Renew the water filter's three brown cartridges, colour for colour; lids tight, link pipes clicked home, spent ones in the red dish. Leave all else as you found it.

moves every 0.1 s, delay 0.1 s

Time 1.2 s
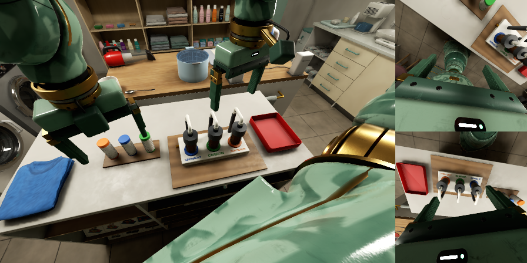C550 R520558324500600500417500444110e592501319 L455567293500600499582500557110e398507249 E467550

hold
B500497496
B500489485
B499479470
R504501502 B498470457
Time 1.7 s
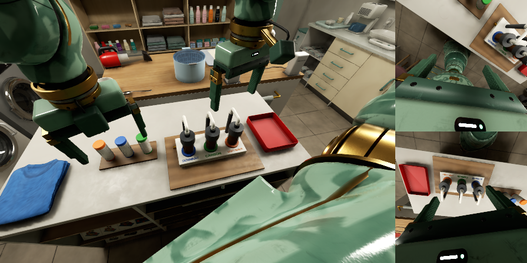C550 R520558324500600501417501444110e592501320 L455567294501600500582499557110e398507248 E467550

B498463447
B497458439
L500499499 B496456436
R501499499 B497457438
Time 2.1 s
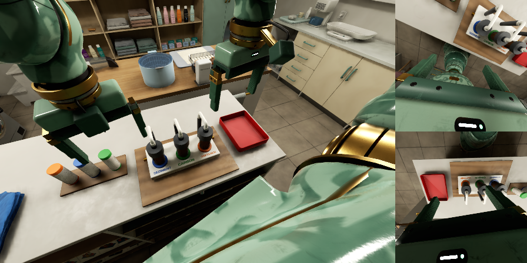C550 R520558324500600500417500444110e588501320 L455567293501600499582500557110e396507245 E467550

L501499498 B498460444
B498466453
B498476465
B499486480
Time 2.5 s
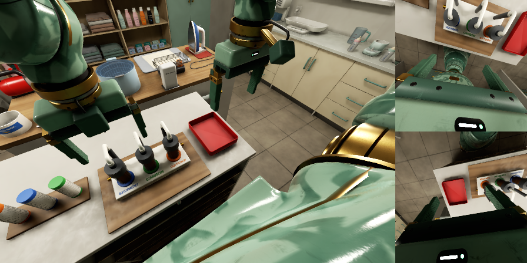C550 R520558324500600500417500444110e589501319 L455567293500600499582500557110e396507246 E467550

hold
hold
hold
hold
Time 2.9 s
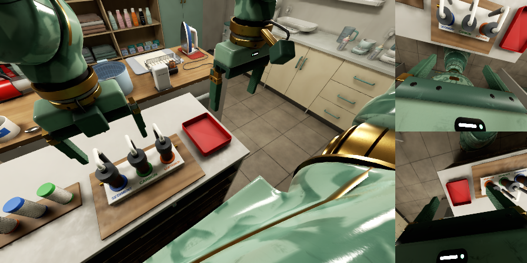C550 R520558324500600500417500444110e593502319 L455567293501600499582500557110e399507250 E467550

hold
hold
hold
E502500
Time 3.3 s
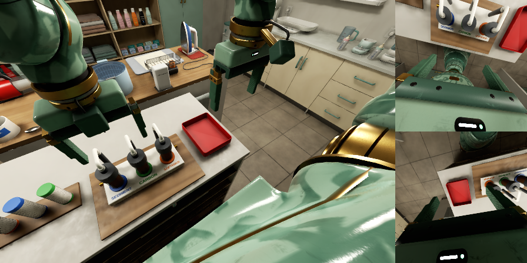C550 R520558324500600500417500444110e592501319 L455567293500600499582500557110e398507249 E467550

E519497
E549492
E582487
E605484
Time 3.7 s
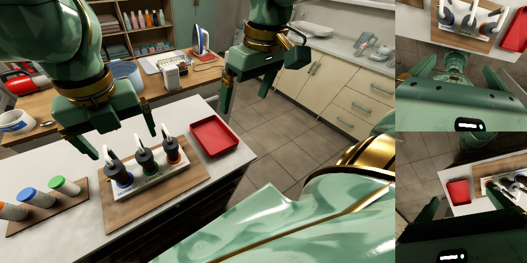C549 R530558321500600500412500453110e601502309 L462567297500600499588500547110e401507260 E473549

E608483
E591486
E557491
hold
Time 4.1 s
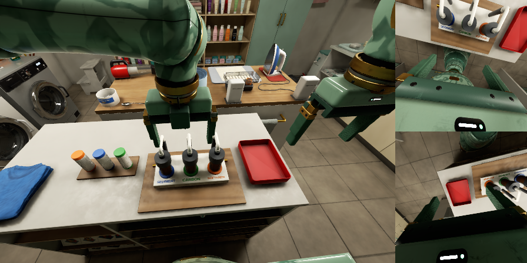C545 R564559299500600500400500493110e624503259 L493568306500600499600500507110e421509297 E497546

hold
hold
hold
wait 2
R495504503500504500497e498501507 L495503505500500500493
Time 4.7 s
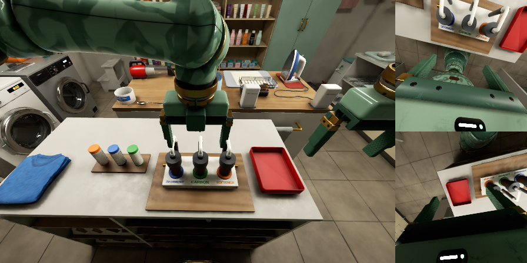C545 R568560295500600500400500499110e625503251 L497569306500600499600500501110e425509301 E500545

R490510507500509500500e496502516 L490508513500500500474
R480520515500518500492e490502530 L481517526
R472528522500525500483e485504541 L473523536500500500479
R466534526500530500500e478507549 L468527542
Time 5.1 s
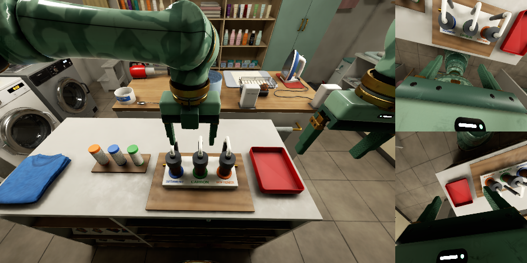C545 R564564299500600500401500513099e623504258 L493572312500600499600500501084e421513303 E500545

R463536527501533500491e471502548 L466528544501500500480
R463537527501534500500e465499545 L467528542
R464535526501533501492 L470525538501500500493
R465534525501531501500 L478518529
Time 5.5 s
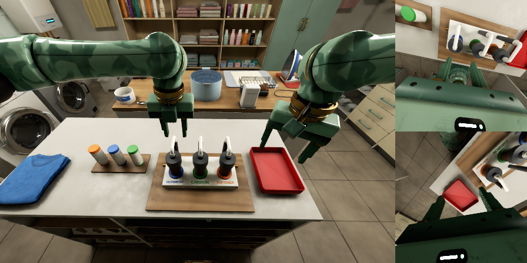C545 R549579309501600499417502556081e610504278 L480584329500600499600500500043e413525303 E500545

R468532523502529501497 L486511519
R477523517502522500500 L494505509
R485514511501514500500
R493506505501507501500 L500499499
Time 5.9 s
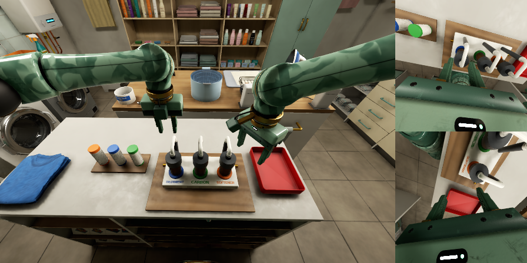C545 R536591318501600499445501584070e595505291 L473589338500600499600500500035e410530303 E500545

hold
R500500500
hold
hold
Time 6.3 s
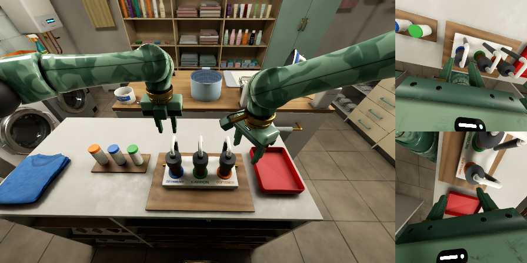C545 R534593320500600500451500587070e593505293 L473589338500600500600500500035e410530303 E500545

hold
R501499499 L501499499
hold
R501499499 L501499499
hold
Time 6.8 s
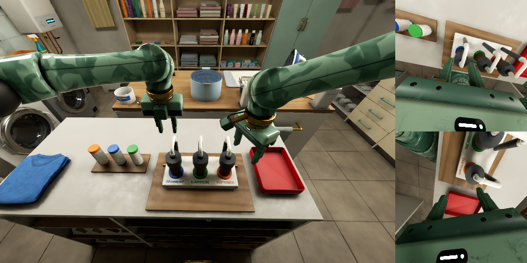C545 R534593320500600500450500587070e593505293 L473589338500600500600500500035e410530303 E500545

hold
L503508498500501500500
L505519496
L506530495
L506536495
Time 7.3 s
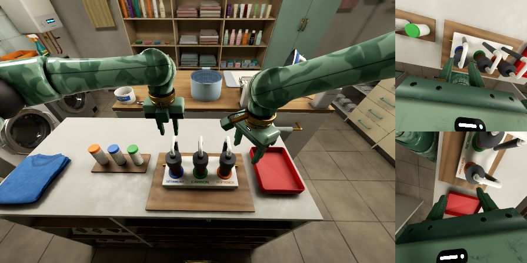C545 R534593320500600500450500587070e593505293 L474593337500600500600500500035e411532304 E500545

L504533497
L501525499
L500513500500500499500
L500504499500500499465
